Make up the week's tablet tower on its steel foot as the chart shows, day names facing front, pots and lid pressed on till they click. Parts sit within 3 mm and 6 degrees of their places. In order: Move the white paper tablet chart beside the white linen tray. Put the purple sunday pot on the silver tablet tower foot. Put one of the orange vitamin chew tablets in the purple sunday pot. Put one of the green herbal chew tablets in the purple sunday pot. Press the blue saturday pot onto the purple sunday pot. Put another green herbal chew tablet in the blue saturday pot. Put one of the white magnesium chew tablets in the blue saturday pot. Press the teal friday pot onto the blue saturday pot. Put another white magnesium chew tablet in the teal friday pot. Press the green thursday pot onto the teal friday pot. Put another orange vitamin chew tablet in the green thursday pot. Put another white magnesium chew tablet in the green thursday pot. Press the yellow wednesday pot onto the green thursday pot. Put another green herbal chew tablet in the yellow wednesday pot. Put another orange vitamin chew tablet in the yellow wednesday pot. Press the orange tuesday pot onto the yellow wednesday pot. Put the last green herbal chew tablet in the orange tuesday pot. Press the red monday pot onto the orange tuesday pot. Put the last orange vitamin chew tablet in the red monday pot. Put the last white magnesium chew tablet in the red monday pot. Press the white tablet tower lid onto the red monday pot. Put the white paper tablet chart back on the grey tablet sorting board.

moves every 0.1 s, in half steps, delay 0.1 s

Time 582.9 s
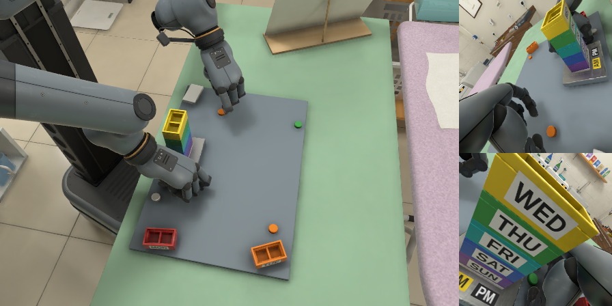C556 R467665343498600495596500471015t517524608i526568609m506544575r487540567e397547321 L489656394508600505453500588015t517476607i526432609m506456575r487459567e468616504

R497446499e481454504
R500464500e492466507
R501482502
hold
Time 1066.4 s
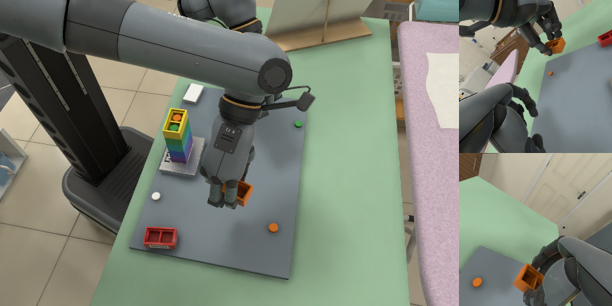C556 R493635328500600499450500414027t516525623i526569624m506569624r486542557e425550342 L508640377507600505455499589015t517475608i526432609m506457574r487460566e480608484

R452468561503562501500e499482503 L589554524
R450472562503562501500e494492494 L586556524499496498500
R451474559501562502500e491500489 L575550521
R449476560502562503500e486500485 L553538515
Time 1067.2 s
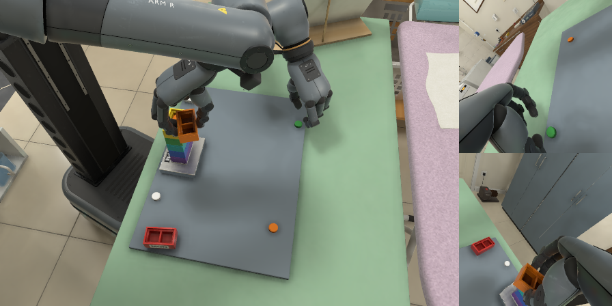C556 R472623355501600499401501487027t516525623i526569624m506569624r486542557e420545338 L534656384508600504453500588015t517475608i526432609m506457574r487460566e481607485

R453490558504550502500
R463498547502530503500
R475504533501514502500
R489504516
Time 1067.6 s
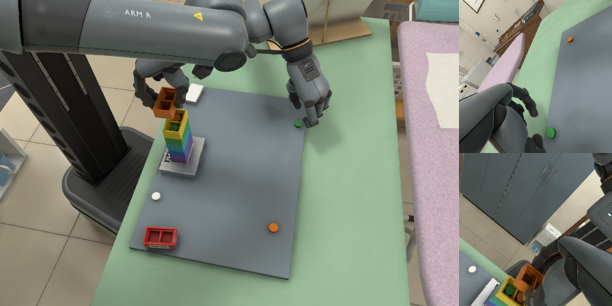C556 R462621366500600499402500517027t516525623i526569624m506569624r486542557e415545332 L534656384508600504453500588015t517475608i526432609m506457574r487460566e481607485

hold
hold
hold
R498500501
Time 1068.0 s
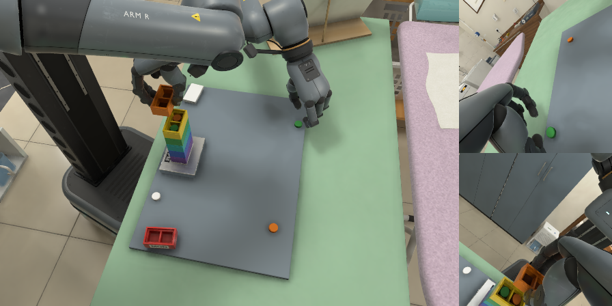C556 R462622367500600499402500518027t516525623i526569624m506569624r486542557e414545332 L534656384508600504453500588015t517475608i526432609m506457574r487460566e481607485

R503500498 L498508501
R510502489501496502500 L496528500
R513506483 L496542500
R514510480500496500500 L497540499
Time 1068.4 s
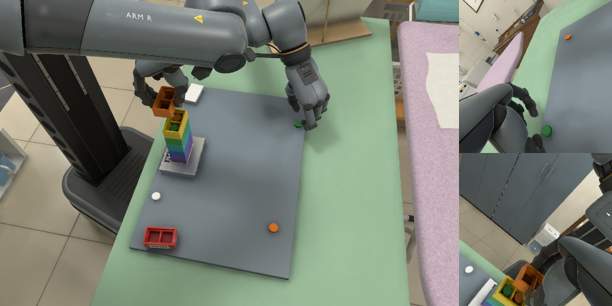C556 R463622365499600500401499517027t516525623i526569624m506569624r486542557e415546332 L533660384508600504453500588015t517475608i526432609m506457574r487460566e481608485

R511514484500496500500 L500532500
R507514491 L498522501500500500500
R502514496 L498514501
R502514499
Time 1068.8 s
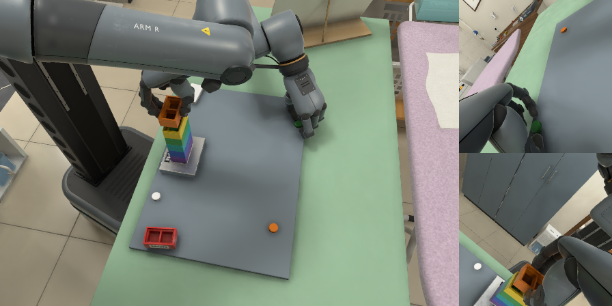C556 R465625362499600500401499515027t516525623i526569624m506569624r486542557e416548333 L533666384508600504453500588014t517475608i526432609m506457574r487460566e479610484

R502514499t507537484r500501500 L498506501
R502516499 Lt501501500
R500518500
R500520500
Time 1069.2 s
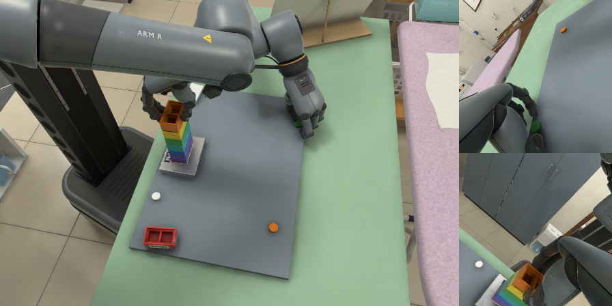C556 R465628362499600500401499515027t517525623i526570624m506569624r486543557e417549333 L533666384508600504453500588014t517475608i526432608m506457574r487460566e479610483

R500524500
R499530498
R501530497t504537485m500482493
hold
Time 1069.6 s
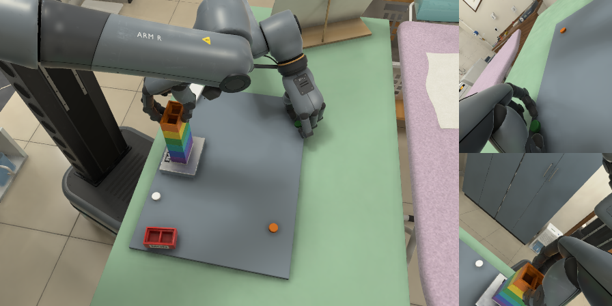C556 R465629363499600500401499515027t517525623i526569624m506568623r486543557e417550334 L532666384509600504453501588015t518476608i526432609m506457574r487460566e479610483

hold
R500516500
R500506500 Lt499500500i500499501
R500500500
R501496502
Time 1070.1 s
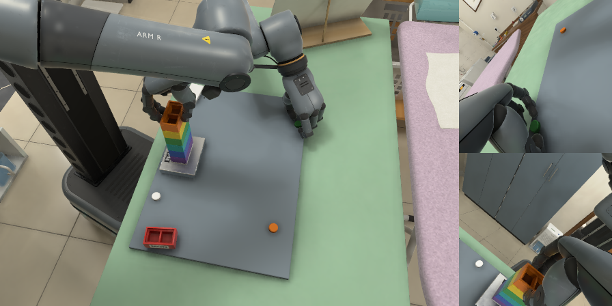C556 R465629363499600500401499515027t517525623i526569624m506568624r486543557e417550333 L533666384508600504453500588015t518476607i526433608m506457574r487460566e479610483

hold
hold
Rt503529491i499486497m500486495 Lt500498500i500501501
R498500501t501510498i500495499m500495499 Lt500495500i499504501
Rt500499500i500501500m500501500
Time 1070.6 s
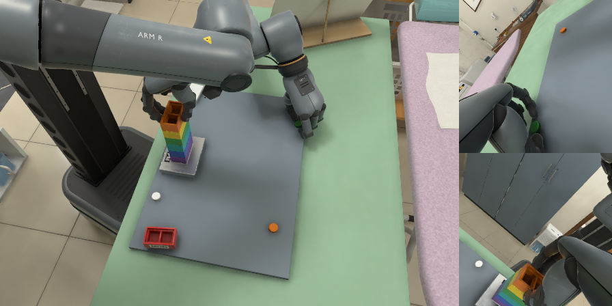C556 R465628363499600500401499515028t517524623i526569624m506569624r486543557e417550333 L533666383508600504453500588013t517475607i526434608m506457574r487460566e479610483

Rt500499500 Li499504500
Rt500499500i500502500m500502500 Lt500498500i499504500
Rt500499500i500502500m500502500 Li499504500
R500494496t500495499i501506500m500506500r500499501 Lt500498501i499504501
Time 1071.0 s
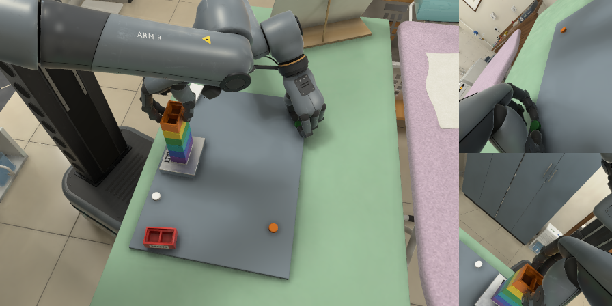C556 R465628363499600500401499515033t517521624i526571624m506570624r486543557e417550333 L533666383508600504453500588006t517470607i525439608m506457574r487460566e479610483

R499488487t500489499i501511500m500511500r500499505e494486497 Lt500501500i500500501
R498488473t500485499i501516500m500515500r500499505 Lt501499499i500501499m500500498r500500498
R495496456500498500500t500485500i502516500m500516500r500499505 L501504502m500500497r500500497
R490506432i501510500m500510500r500499505 L498498501501500502500t501497499i500503499m500500497
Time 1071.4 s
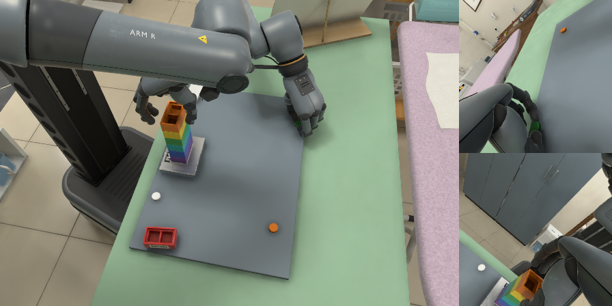C556 R464626359499600500401499515060t517509623i527586624m506584625r487542561e416548333 L533666384508600504453500588005t517470607i525440608m506456573r487460565e479610483

R486516409499496498500t500496501i500503500r500499504 L497490499t500497500m500500497r500500497
R483526401499494498500r500499503 L494480497499500503500m500500497r500500497
R483536401500494500500 L488470495500500504500m500500497
R484546405500496500500 L475458494r500499499
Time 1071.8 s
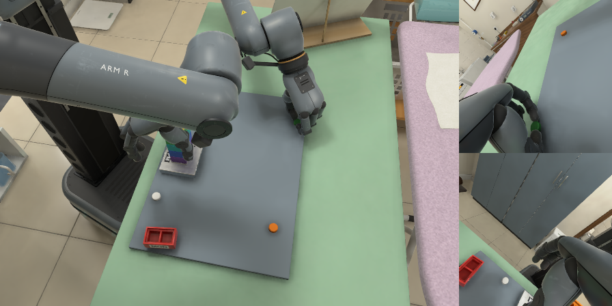C556 R462631339500600500401500511073t517502624i528592624m506591625r487540566e410549328 L532664383506600504453499588005t517470607i525441609m506456569r487459561e479609484

R487554410499496498500 L462444490499500503500
R489566423499494498500 L448432487500502504500
R491574438497494499500 L437426484e512486505
R494566462 L431424481500504504500
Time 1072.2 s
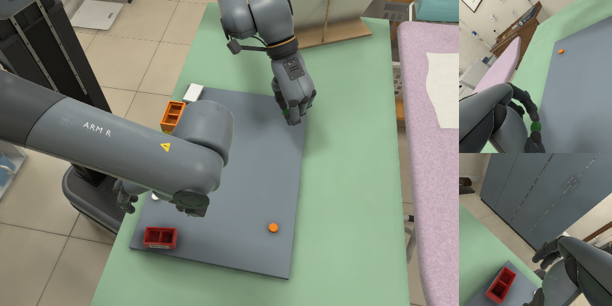C556 R459644321500600501400500508072t517502624i528591624m506591625r487540566e408555326 L522651381504600504453498588005t517470608i525441609m506456568r487459561e480608485

R497548483 L428428480i500503499
R501524497 L428430480500502504500t501497499
R501508502500498500500 L425430479500504504500r500500499
L421432477i500503499m500499499
